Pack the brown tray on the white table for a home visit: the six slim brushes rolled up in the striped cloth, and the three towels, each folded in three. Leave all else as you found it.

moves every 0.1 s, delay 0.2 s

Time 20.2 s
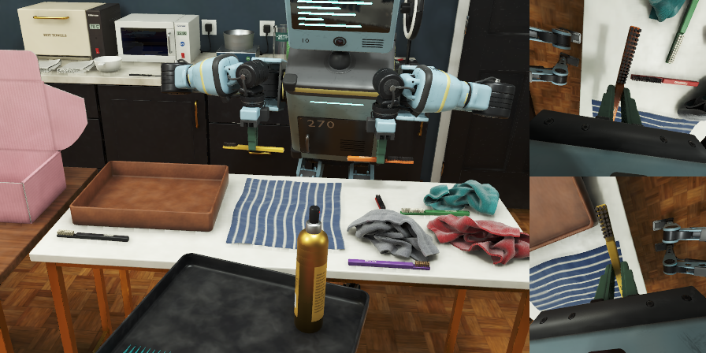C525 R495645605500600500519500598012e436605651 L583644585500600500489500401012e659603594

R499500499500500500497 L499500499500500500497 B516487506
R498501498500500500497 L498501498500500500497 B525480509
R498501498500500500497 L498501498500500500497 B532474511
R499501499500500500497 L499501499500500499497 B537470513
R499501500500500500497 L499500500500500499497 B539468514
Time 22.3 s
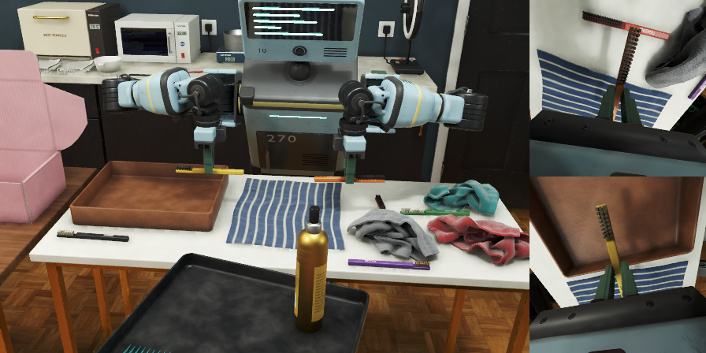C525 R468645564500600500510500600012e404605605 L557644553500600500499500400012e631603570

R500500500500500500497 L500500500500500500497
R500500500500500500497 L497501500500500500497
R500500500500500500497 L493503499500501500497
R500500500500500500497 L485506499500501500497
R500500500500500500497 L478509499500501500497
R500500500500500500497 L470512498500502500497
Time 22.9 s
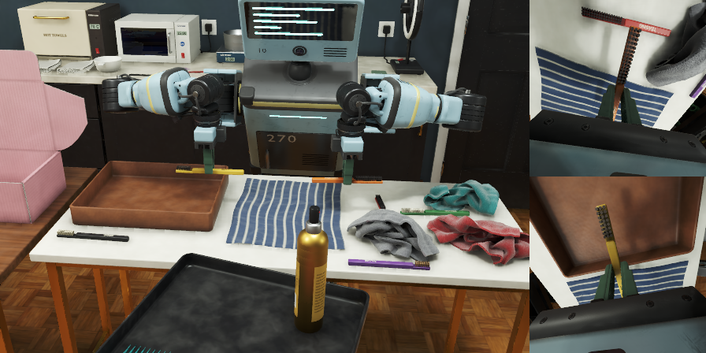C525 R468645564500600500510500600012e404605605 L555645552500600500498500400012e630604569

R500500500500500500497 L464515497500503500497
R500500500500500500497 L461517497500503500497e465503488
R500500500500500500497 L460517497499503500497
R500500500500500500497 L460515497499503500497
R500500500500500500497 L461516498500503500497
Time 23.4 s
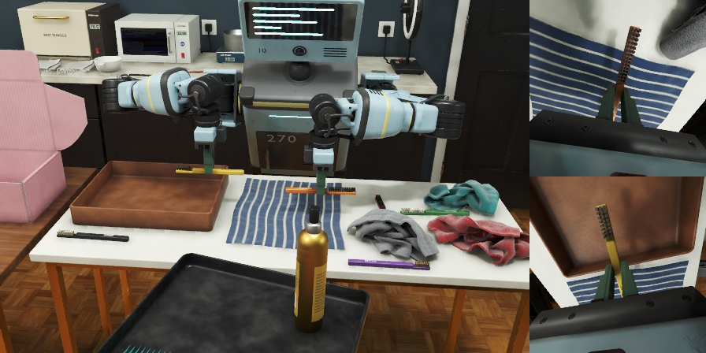C525 R468645564500600500510500600012e404605604 L537653551500600500494500400012e615606563

R500500500500500500497 L466516498500502500497
R500500500500500500497 L473516498500502500497
R500500500500500500497 L481516498499502501497
R500500500500500500497 L489516499499501501497
R500500500500500500497 L495514499500500500497e496503500
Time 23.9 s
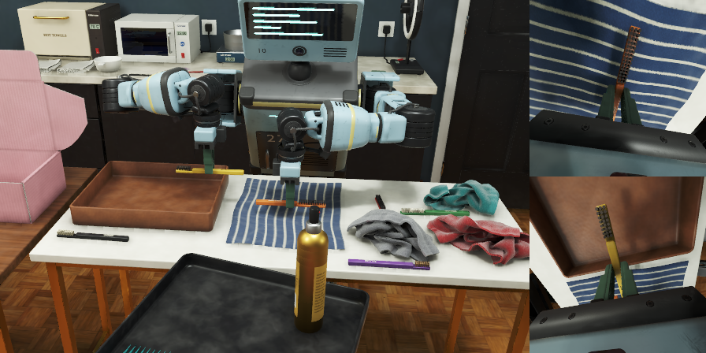C525 R468645564500600500510500600012e404605604 L519661551501600500489500401012e596610560

R500500500500500500497 L498512500500500500497e499501500
R500500500500500500497 L500509500500500500497e501503500
R500500500500500500497 L500506500500500500497e500506499
R500499500500500500497 L500502499500500500497e501501500
R500500500500500500497 L500501500500500500497e500501500
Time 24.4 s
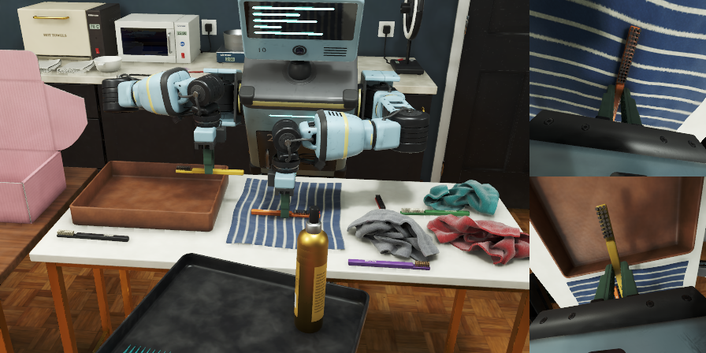C525 R468644564500600500510500600012e404605604 L517668550500600500489500401012e593613559

R500499500500500500497 L500499500500500500497
R500501501500500500497 L501501501500500500497
R500500500500500500497 L500500500500500500497
R500500500500500500497 L500499500500500500510
R500500500500500500497
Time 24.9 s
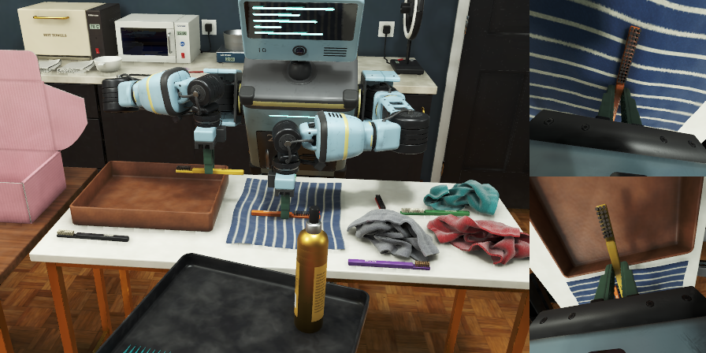C525 R468645564500600500510500600012e404605605 L517669550500600500488500401012e594614559

R500500500500500500497 L500500500
R500500500500500500497
R500500500500500500497
R500500500500500500497
R500500500500500500497
R500500500500500500497
R500500500500500500497
R500500500500500500497
R500500500500500500497 L500498500
R500500500500500500497 L500495500
R500500500500500500497 L500490500
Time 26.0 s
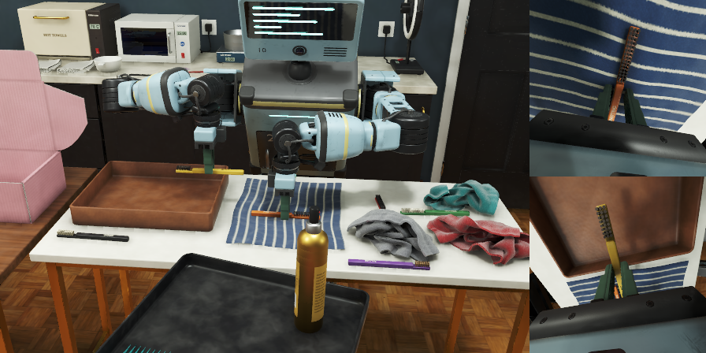C525 R468645564500600500510500600012e404605605 L517668550500600500488500401022e593614559

R500500500500500500497 L500485500500499500500
R500500500500500500497 L503482500500497500500
R500500500500500500497 L508482500500495500503
R500500500500500500497 L513484500500492500500
R500500500500500500497 L518486500500488500500
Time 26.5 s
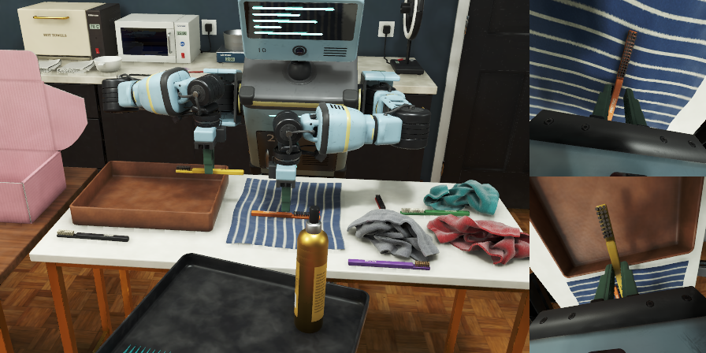C525 R467645564500600500510500600012e404605605 L518661550500600500491500400024e594611559

R500500500500500500497 L523489500500485500500e523491503
R500500500500500500497 L527492500500483500503e526492504
R500499500500500500497 L528493501500481500500e528493505
R500500500500500500497 L528493501500481500500
R500500500500500500497 L528493500500482500500
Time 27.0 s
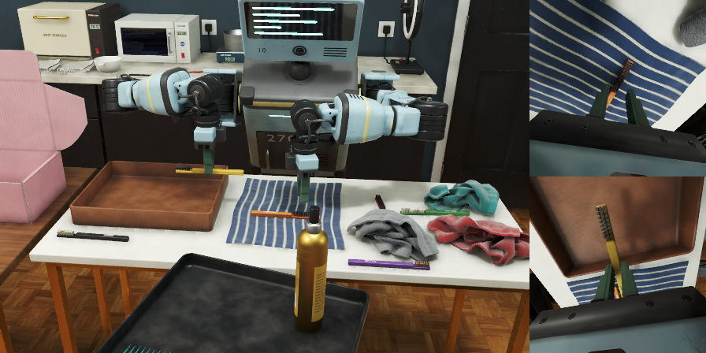C525 R467644564500600500510500600012e404605605 L529655550500600500517500401028e604606561

R500500500500500500497 L528492500501482500504
R500500500500500500497 L528493501501481500500
R500500500500500500497 L527494501500481500500
R500500500500500500497 L526495500500482500500
R500500500500500500497 L526496500500482500500
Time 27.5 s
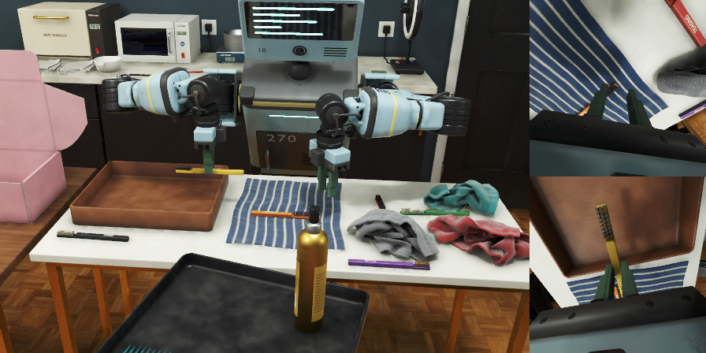C525 R467645564500600500510500600012e403605605 L544651550500600500550500414032e619604564

R500500500500500500497 L525498501500482500500e522496511
R500500500500500500497 L523501501500482500500
R500499500500500500497 L522502501500481500500
R500499500500500500497 L523502500500481500503
R500500500500500500497 L523503500501482499500
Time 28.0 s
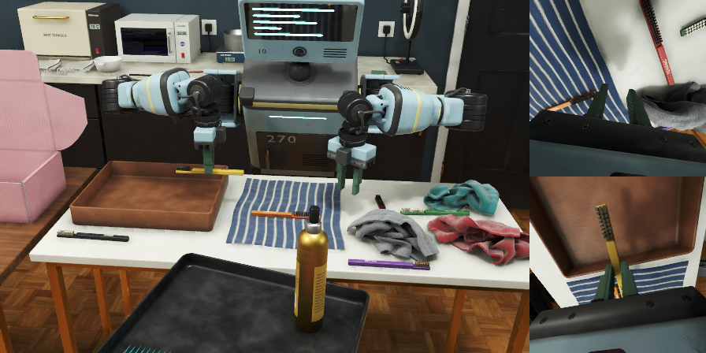C525 R467645564500600500510500600012e403605605 L558650551500600500577500436032e631603570

R500500500500500500497 L522503501501482499500
R500500500500500500497 L522503501500482500500
R500500500500500500497 L523503501500482500500
R501500500500500500497 L523503500500481500500e518499514
R500500500500500500497 L522503500500481500500
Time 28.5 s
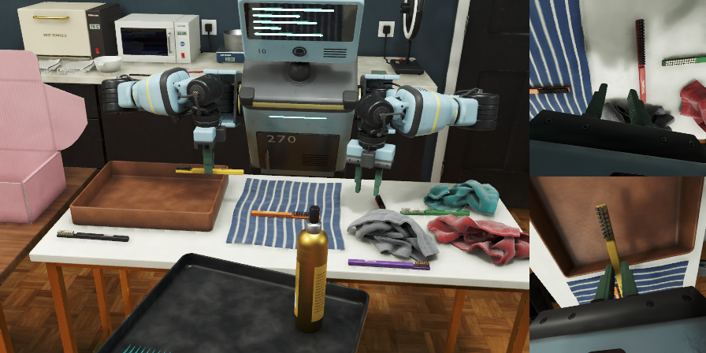C525 R467644564500600500510500600012e403605605 L570652551500600500594500466035e641605575

R500500500500500500497 L520502501500483500500
R500501500500500500497 L518503501500486500500
R500500500500500500497 L513501500500489500500
R500500500500500500497 L509501500500493500500
R500500500500500500497 L505500501500496500500
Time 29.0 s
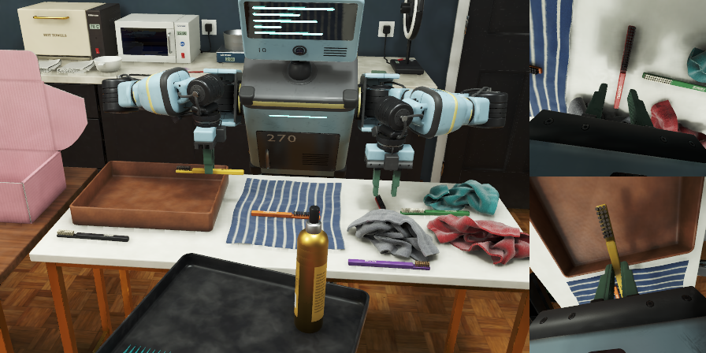C525 R468645564500600500510500600012e403605605 L581653551500600500600500496035e650606582

R500500500500500500497
R500500500500500500497 L500500500
R500500500500500500497
R500500500500500500497
R503500499500500500497
R507502497500500500497
R515504493500500500497
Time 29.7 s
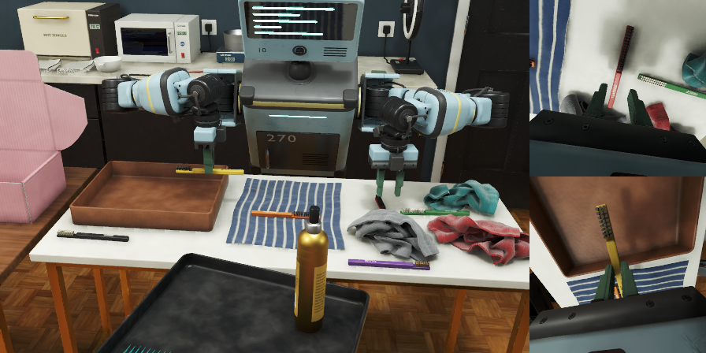C525 R468645564500600500510500600012e403605605 L582653551500600500600500502035e652607584

R523506489500500500497
R531508485500500500497
R537510482500500500497
R540510481500500500497e534497472
R540510481500500500497
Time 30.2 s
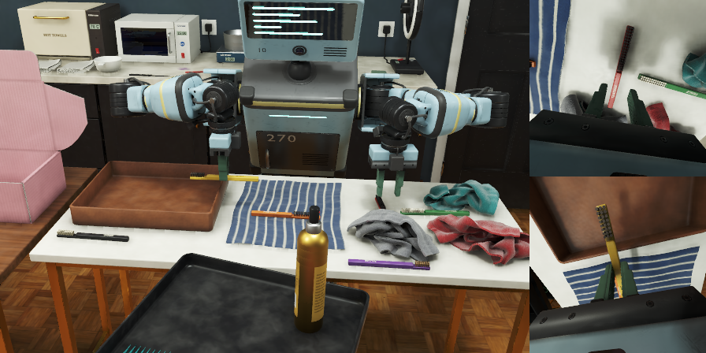C525 R479648558500600500510500600012e411605596 L582653551500600500600500502035e652607584

R540510482499501500497
R540511482499501500497
R540512482500500500497
R539514484500500500497e536504483
R535515486e534504486
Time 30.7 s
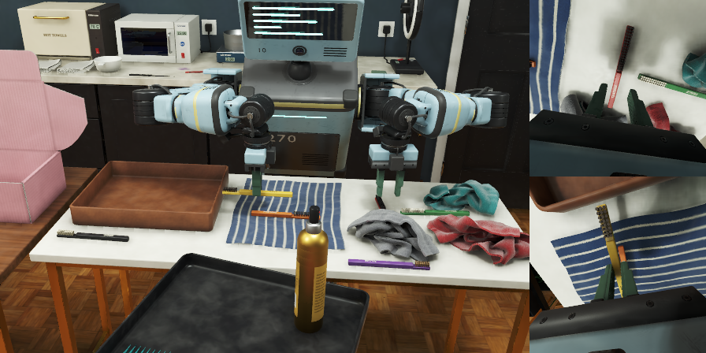C525 R501653548500600500511500599012e430606582 L582653551500600500600500502035e652607584

R529516489e527505490
R521518494500500499497
R513518497500500499497
R506516498499500500497
R503513499499500500497
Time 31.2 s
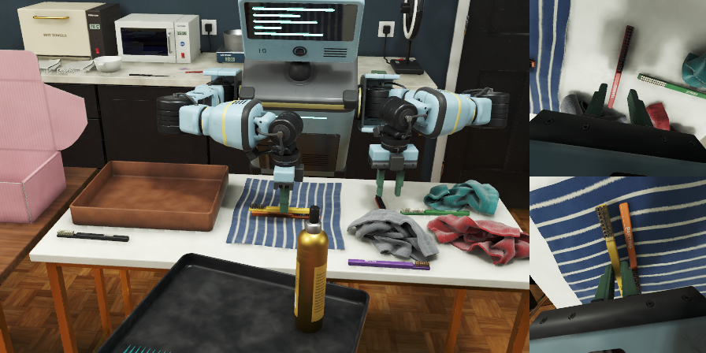C525 R517663543500600501511499599012e446609575 L582653551500600500600500502035e652607584

R501510501500500500497
R500507500500500500497
hold
R499501500500500500497
hold
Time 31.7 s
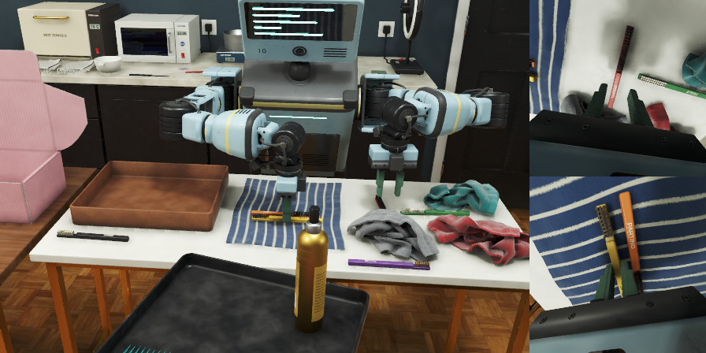C525 R518668542500600500511500599012e448612574 L582653551500600500600500502035e652607584

R500500500500500500497
R500500500500500500509
hold
hold
hold
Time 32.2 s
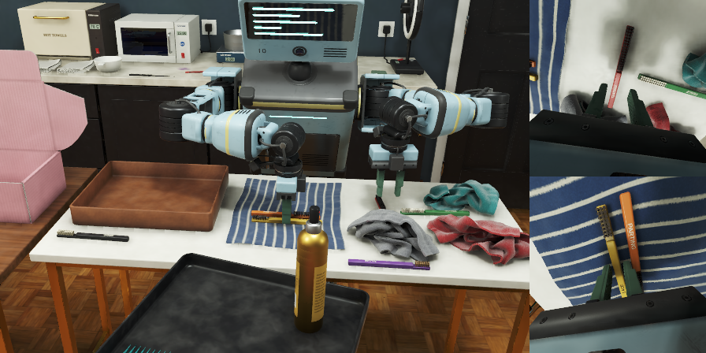C525 R518668542500600500511500599021e447613574 L582653551500600500600500502035e652607584

R500497500
R500493500
R499487500
R498482500
R492479499
R484478499500500500505
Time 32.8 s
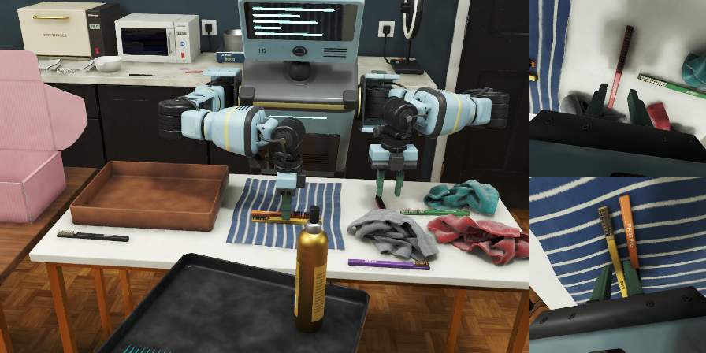C525 R517664542500600500511500599021e447611574 L582653551500600500600500502035e652607584

R474478498e480488508
R466480497500500500504e474487511
R461483496
R458484496
R457487495
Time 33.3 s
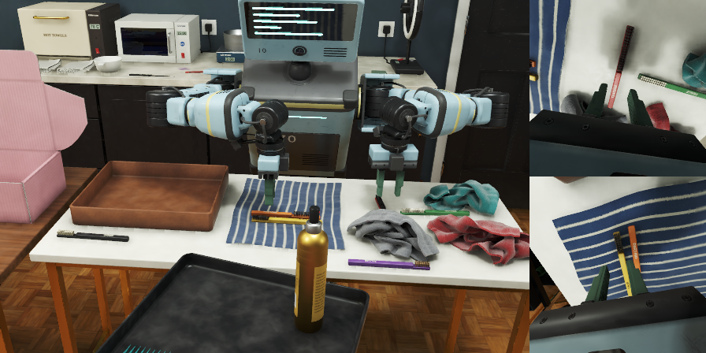C525 R505653541500600500511500599030e439605578 L582653551500600500600500502035e652607584

R457490495500500500503
R456494494
R455497494e475501516
R454500493e476500517
R455501493
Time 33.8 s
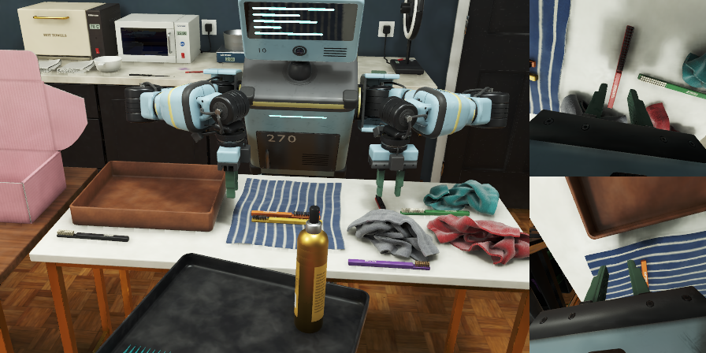C525 R481648538501600500511500599033e424605586 L582653551500600500600500502035e652607584

R455502493
R454502492
R454502492
R455502493e487500514
R455502493
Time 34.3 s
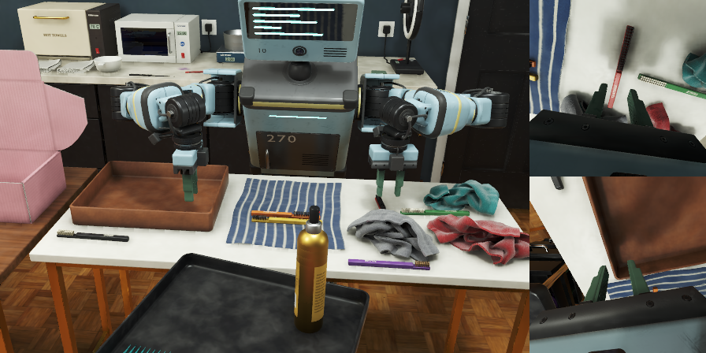C525 R457648535501600500511500599033e412607595 L582653551500600500600500502035e652607584

R455501493
R455502493
R454502493
R454502493
R455502493e495500505
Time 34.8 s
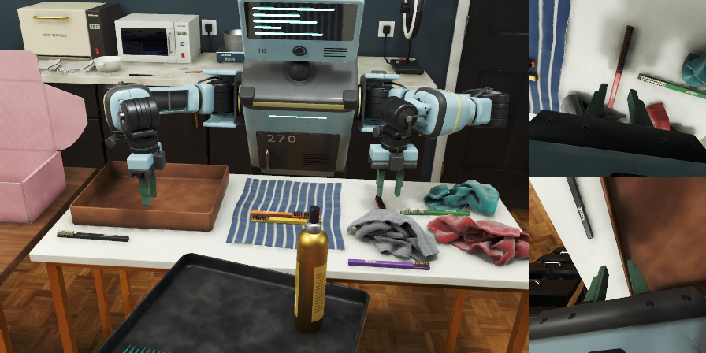C525 R432649531501600500511500599033e405609602 L582653551500600500600500502035e652607584

R455502492e498498503
R456502492500501501503
R460502494
R466502495
R476501496
